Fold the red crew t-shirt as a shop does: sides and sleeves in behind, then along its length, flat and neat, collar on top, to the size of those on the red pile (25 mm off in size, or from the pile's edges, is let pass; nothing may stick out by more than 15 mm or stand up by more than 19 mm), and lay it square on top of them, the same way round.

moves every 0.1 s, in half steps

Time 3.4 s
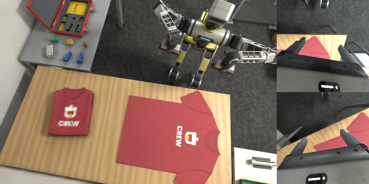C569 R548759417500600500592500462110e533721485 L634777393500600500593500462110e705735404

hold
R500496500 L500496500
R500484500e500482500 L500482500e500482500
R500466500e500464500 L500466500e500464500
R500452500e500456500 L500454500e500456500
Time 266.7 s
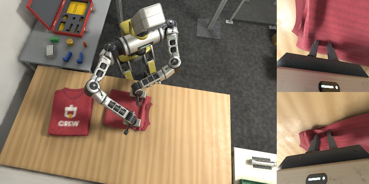C569 R492826314509600498402509519029e431744352 L501826363508600498402509519029e558753398

R508506500502500504500 L511506497502500504500
R508506500502500504509 L510506498500500503508
R510506498 L513506498
R510508498501500501509 L511506499501500501509
R510506498500500503500 L513506498
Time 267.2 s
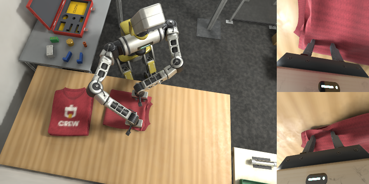C569 R494826313506600499402506519052e435744351 L504826363505600498402505519052e562753398

R508508500500500503508 L513508498501500501509
R510506498501500501500 L513506498
R510508498501500501510 L513506498501500501509
R511508499 L513506498
R508508500501500501509 L513508498500500500509
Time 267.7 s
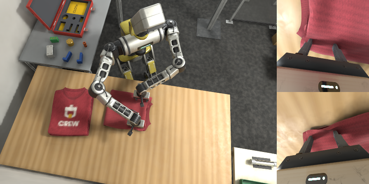C569 R496825313504600499402505519068e438744350 L506826362503600499402503519068e564754399

R511508499 L513508498
R510508498501500501508 L513506498501500499509
R510508498 L514506499
R508506500501500501508 L511506499501498501508
R511506499 L513506498
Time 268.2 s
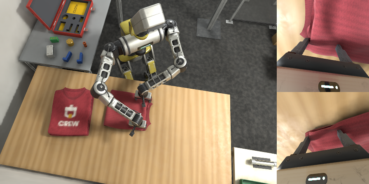C569 R499826312503600500402503519092e441744350 L509826362502600499402503519092e567754399

R510506498500500500508 L513506498500500500508
R510504498 L513506498
R508506500500500500508 L513506498500500497508
R510506498 L513504498
R508506500 L510504498501500499497
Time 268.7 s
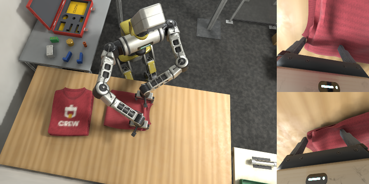C569 R501826312502600500402502519109e444745349 L511826362501600499402502519109e569754399

R507504498 L510506498
hold
R503504500
L503504500
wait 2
R503496500 L504498498
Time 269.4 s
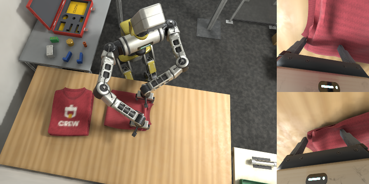C569 R502826312501600500402501519109e445745349 L511826361501600500402501519106e570754400

R503488500 L504490498
R503480500 L503478500
R500472500 L501470501
R500470500 L501470501
R500472500500500500495 L501474501500500500497
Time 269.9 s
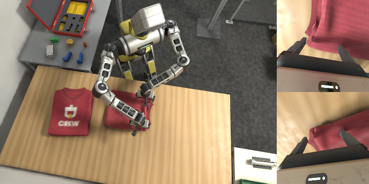C569 R502819312502600499402503519109e444742350 L512820362502600500402502519105e570751400

R507482498502498504500 L506480503500500503500
R517490496500498508490 L513488506502498507495
R528494496502498513500 L522496509502496513500
R531498496502496513500 L527500511502496513500
R522508496500496508500 L519508509502498510500
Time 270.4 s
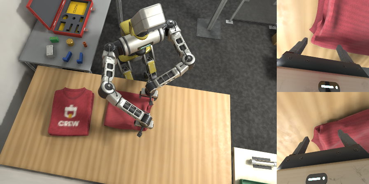C569 R508817311494600501402494516097e453741349 L517817364494600501402494516098e579750402

R508520500 L507520504
R500530500500500503500 L500530500
R500536500 L499534499
R501532499500500500500 L500532500
R499526499 L500528500
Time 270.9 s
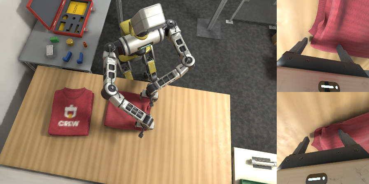C569 R508825311492600501402492516097e456745349 L517825364493600501402493516098e580754402

R499520499 L500520500
R500514500 L500514500
R500508500
hold
hold
hold
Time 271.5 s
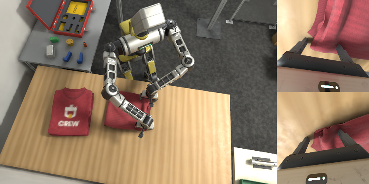C569 R508827311492600501402492516097e457747348 L517827364492600501402492516098e579756402

R497504500501500499494 L497504500500500500493
R494504500501500499489 L496504502500500500488
R494504500 L493504502
R494504500499500499494 L494506500501500499494
R493504502500500500500 L494504500
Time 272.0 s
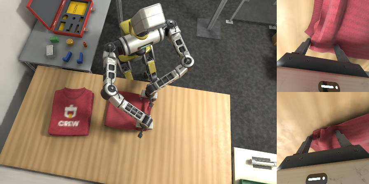C569 R507827311492600501402492516080e456747348 L516827364492600501402492516080e579756402

R493504502500500500495 L496504502500500500495
R493506502 L493504502
R493504502500500500494 L494506500500500500495
R492504500501500501500 L493506502
R493506502501500501495 L494504500500500500495
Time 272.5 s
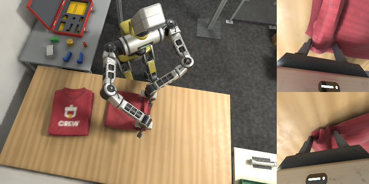C569 R505827311491600501402491516064e455746348 L514827364490600501402490516065e578756402

R493506502 L493504502
R494504500500500500495 L493506502500500500495
R493504502 L493506502
R493504502501500501495 L494504500501500501495
R492504500 L493504502
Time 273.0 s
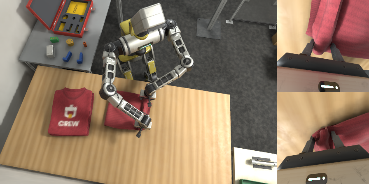C569 R504827312489599502402489516054e454746348 L513827364489599502402489516055e578757402

R494506500501500501495 L493506502500500500494
R492504500 L493504502500500500500
R493504502500500503494 L493504502501500501495
R492504500 L493506502
R493504502500500503495 L493506502501500501495
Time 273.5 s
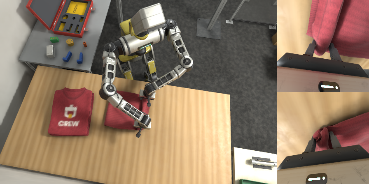C569 R502827312487599502402487516039e454746349 L511827365487599502402487516040e577757402

R492504500502500504500 L493504502502500504500
R492506500502500504494 L494504503502500504494
R492506500502500504500 L493504502
R493504502502500504494 L493506502500500503494
R493504502500500506500 L493504502502502504500
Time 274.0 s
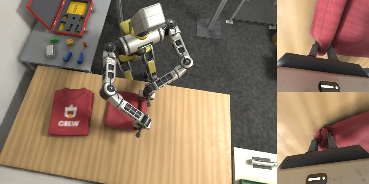C569 R501827312483599503403483516028e455746349 L509827365484599502403483516029e578758402

R493504502500500506495 L494504503503502506494
R492504500 L493504502502500504500
R493504502501500501493 L493504502500500503494
R492504500 L492504503
R492506500
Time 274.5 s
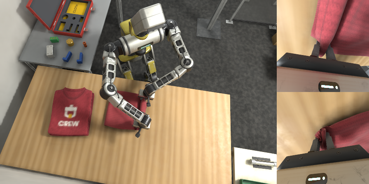C569 R499827312481598503403481516019e455745349 L508827365481598503403480516020e578759402

L494504503
hold
hold
R497504500500500500490 L499504501501500499490
R497504500500500500490 L499504501501500499490
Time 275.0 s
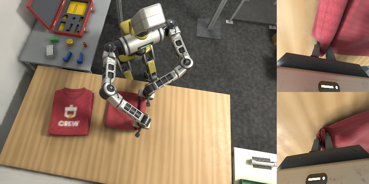C569 R499826312481598503403481516014e454745349 L508827365481598503403481516015e578759402

R497506500500500500493 L499504501500500500491
R497508500500500500493 L499506501500500500493
R497508500500500500494 L499506501501500499493
R497508500500500500494 L499506501501500499493
R499508499500500500494
R499508499
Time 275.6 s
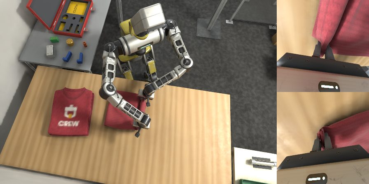C569 R499826312481598503403481516012e454745349 L508827365481598502403481516014e577759402

hold
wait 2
R499504499 L499500501
R499496499 L499494501
R497488500e496486502 L499484501501502499500
R497480500e496484502 L499476501
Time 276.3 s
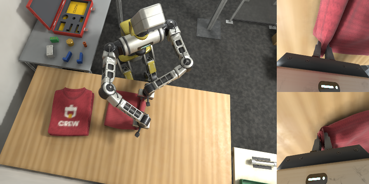C569 R498824312481598503403481516011e453744349 L507824365482598503403481516013e577758402

R499470499500500497500e492478503 L497470500
R497466500e486482503 L497466500500500497500
R497462500500500497500e486480503 L497464500
R497464500 L497464500500500497500
R497464500 L497464500500500497500
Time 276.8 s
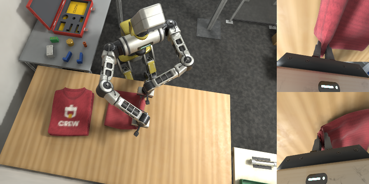C569 R498815313483599503403483516011e450738350 L507815365483599503403483516013e577753402

R494466500500500497500 L494466503500500497500
R494464500 L493464502500500497500
R493464502500500497500 L493466502500500497500
R493468502 L494470500
R494474500 L494474500500500497500
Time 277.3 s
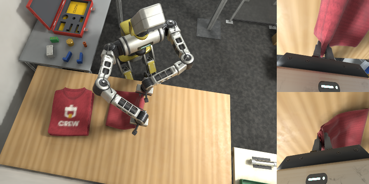C569 R496806313485599502402485516011e446734351 L505806366485599502402485516013e575747401

R496480499 L494478500
R496486502500500497500 L497486500
R497492500 L499494501
hold
hold
hold
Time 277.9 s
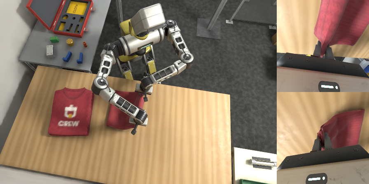C569 R495803313487599502402486516011e445733352 L504803366486599502402486516013e574745401

hold
R500494500 L499494499
R497486500 L497486500500500497500
R494478500500500497500 L493476502
R493470502 L492470503500500497500
R490462502500502497500 L490464502500500497500
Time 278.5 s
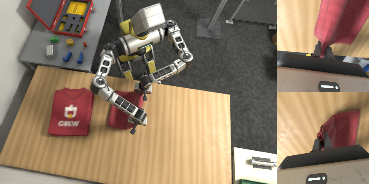C569 R494799313488599502402488516011e443731352 L503799366488599502402487516013e572743401

R490458502498502496500 L492460500500500494500
R493458502500500494500 L493456502500500494500
R494458500 L493456502500500494500
R496458499498500496500 L496458502
R497456500498500496500 L497458500498500496500
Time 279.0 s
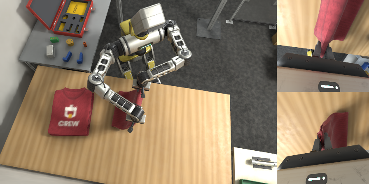C569 R492787313492600501402491516011e438727355 L501787366491600502402491516013e568736401

R499456501500500494500 L500458500500500494500
R500456500 L500456500500500494500
R501456499500500494500 L503456500500500494500
R504454498 L503456500500500494500
R504456498498500496500 L503454500498500496500
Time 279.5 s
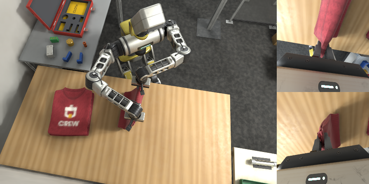C569 R492775313496600501401496516011e437724356 L501775366496600501401496516013e565729403

R504456498500500494500 L504456498498500496500
R504456498500500494500 L504456498500500494500
R503458497498500496500e505480510 L503458497500500494500
R501456496498504496500 L506458497500504494500
R501456496500508494500 L510456495500508494500e485466513
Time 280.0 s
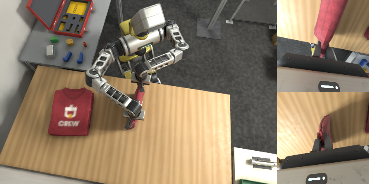C569 R493764313500600500402500517011e438719358 L503764366500600500402500517013e561723405

R501456493500508494500 L514456491498508496500e487460518
R502458491498508496500 L516458488498508496500e488468516
R501462490498510496500 L521462486500510494500e487472515
R499466489498510496500 L522466485500510494500e488474513
R499474489498512493500 L523474483498512493500e491482510
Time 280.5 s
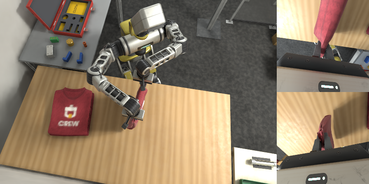C569 R493753310504600499403505526011e441716359 L507753362504600499403504526013e558714409

R501482490497514492500 L523482483495514493500
R499484489495516493500 L522484482495514493500
R501484487495516493500 L523484481497516492500
R501486487497516492500 L523486478497516492500
R501486487497516492500 L524488476497516492500
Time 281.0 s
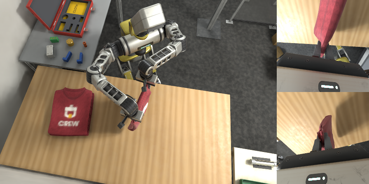C569 R494748307511599495408512538011e440715360 L513748357510599495408512538013e556713410

R499488486497516492500 L524488476497516492500
R499488486495516493500 L526488475495516493500
R499490486495516493500 L526490472495516493500
R499492486497516492500 L527492470497516492500
R498494485497516492500 L527494470497516492500
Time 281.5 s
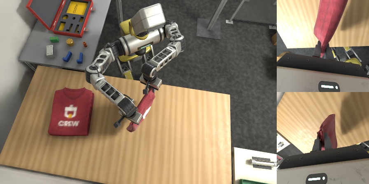C569 R493746303516598489416519551010e439715361 L520746349516598490416519551013e554713409

R498494485495516493500 L527494470495516493500
R498494487497516494500 L526494472495514493500
R499496489497514494500 L521496474495512493500
R498498490498510496500 L516500479497510494500
R498500493498506496500 L512500487498506496500
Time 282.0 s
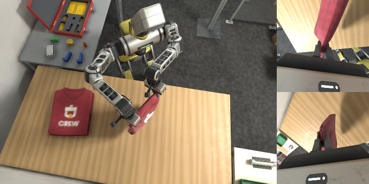C569 R493744300519597484424525560010e438715361 L526745342520597484424525560013e552714409

L507500493
hold
R500498500 L500500500500502500500
hold
hold
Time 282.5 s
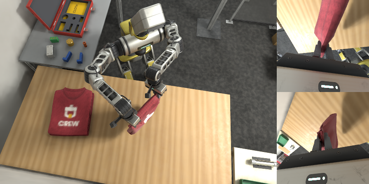C569 R493745300520597484425526561010e437715361 L527745341520597484425526561013e552715408

L500498500
hold
hold
hold
hold
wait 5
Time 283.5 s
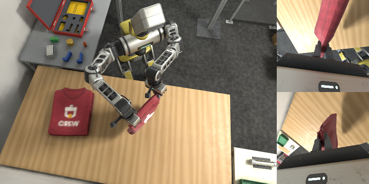C569 R493744300520597484425526561010e438715361 L527745341520597484425526561013e552715408

B496500493
B489500479
R496498502500502500500 B481501462
L494498503 B474501448
R496498502 B469502439
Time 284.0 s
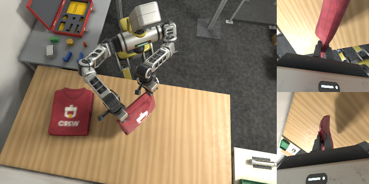C569 R474745307518597482432526569010e425715374 L512745345518597482432526568012e543715410

R496498502 B466502433
L499498501 B465502430
B466502432
B469502439
B474501449
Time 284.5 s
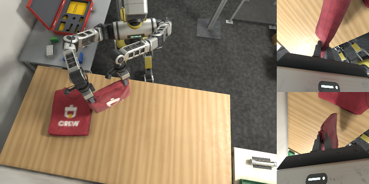C569 R430744336513597478451526583010e400715412 L477744363514597478451526583012e523715418

B481501462
R503502497 L503502497 B489501478
L506502497 B497500490
R506500497 B501500486
R500500497 B501500470
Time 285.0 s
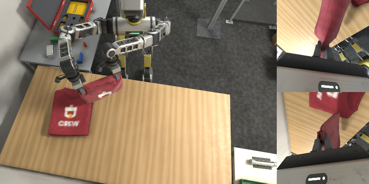C569 R418744347511597477459526587010e394715426 L466745370511597477458526587012e518715420

R496500502 B500500453
L496498504 B499500441
B499500436
R499498501 B500500438
B500500445
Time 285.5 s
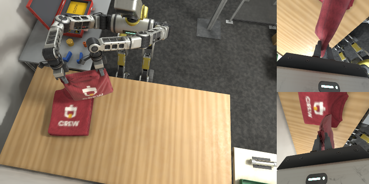C569 R389744366506597475478526594010e383715448 L442745378506597475478526594012e502715416

B500500458
B500500475
R503500497 B503500490
R504500496 L503500497 B512500492
B527499484
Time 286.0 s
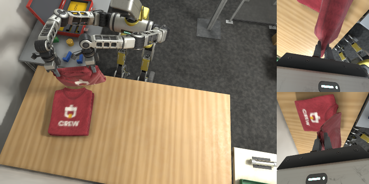C569 R378744374503597474487526596010e379715456 L432744381503596474487526596012e495715413

R497502497 B542499473
B552498466
L499502499 B557498463
B555498465
B547499469
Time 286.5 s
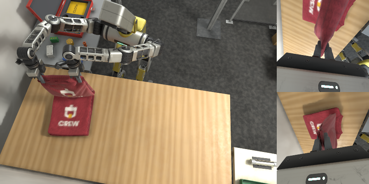C569 R356745362501597474498526597010e367715444 L410745363501597474498526597012e477715388

B535499477
B520500486
hold
hold
hold
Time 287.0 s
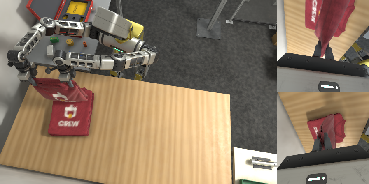C569 R348744360499597474503526597010e362715440 L401745358499597474503526597012e470715379

hold
hold
hold
hold
hold
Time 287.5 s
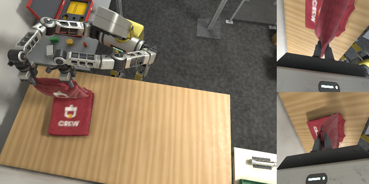C569 R348744360499597474503526597010e362715441 L401745358499597474503526597012e470715380

hold
hold
hold
hold
hold
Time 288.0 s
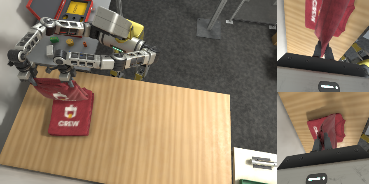C569 R348744360499597474503526597010e362715440 L401745358499597474503526597012e470715379

hold
hold
hold
hold
hold
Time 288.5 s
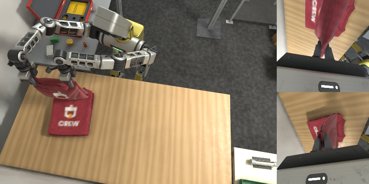C569 R348744360499597474503526597010e362715440 L401745358499597474503526597012e470715379

hold
hold
hold
R501500493497500500500 L501500493497500500500
R502500486494500500500 L502500486494500500500
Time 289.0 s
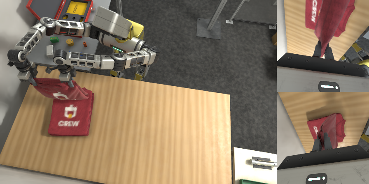C569 R348744359499596473503527596010e362715440 L401745357499596473503527596012e470715379

R503498476489500501500 L503498476490500499500
R503498467484502499500 L504498469484502499500
R502498462482502499500 L504498463482502499500
R502498456482500499500 L504498457480500501500
R505498453480500501500 L504498455480500501500
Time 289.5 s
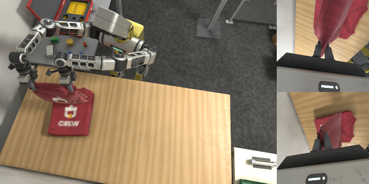C569 R348744350499592461503539592010e362716439 L402744349499592460503540592012e472714378

R505500453479500500500 L504498455479500500500
R504498455479500500500 L504500455479500500500
R501498455479500500500 L504500455479500500500
R502498453477500501500 L504498455480500501500
R504498455477500501500 L504498455480500501500
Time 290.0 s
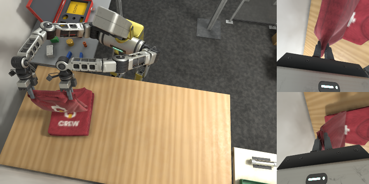C569 R349744337499583444502556583010e362719436 L403744336499583444502556583012e474714375

R502498456479500500500 L502498456479500500500
R501498455479500500500 L502500456479500500500
R501498455479500500500 L502498456479500500500
R502500456479500500500 L504498455479500500500
R502500456477500501500 L502498456479500500500
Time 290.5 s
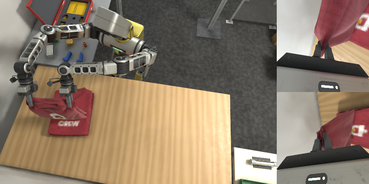C569 R349744325499571430502570571010e362723433 L403744324498571429502571571012e475715373

R502498456477500501500 L501498455480500501500
R502498456479500500500 L502498456480500501500
R501498455479500500500 L502500456479500500500
R499500453479502500500 L499500456479500500500
R501500455479502500500 L499500456479500500500
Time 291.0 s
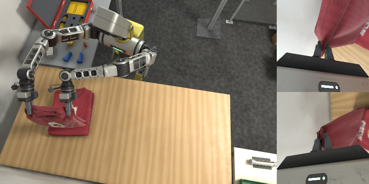C569 R350744313498556417502583556010e362728428 L403744312498556417502583556012e475717371

R501500455479500500500 L501500455477500501500
R498502455477500501500 L501502455477500501500
R499502453477500501500 L501502455480500501500
R499502453479500500500 L501502455480500501500
R499502456479500500500 L499504456479500500500
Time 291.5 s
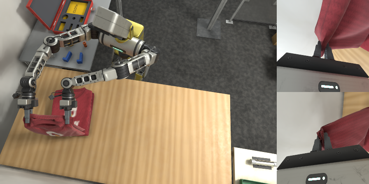C569 R349744300498540408501592540010e365734421 L403744299498540408501592540012e474721369

R499506459479500500500 L499508459479500500500e492532488
R500508462479500500500 L500508462479500500500e494536483
R500510462480502501500 L500510462480500501500e495538485
R498514463482502502500 L501516463482500499500
R500524465483500501500 L501524466484500499500
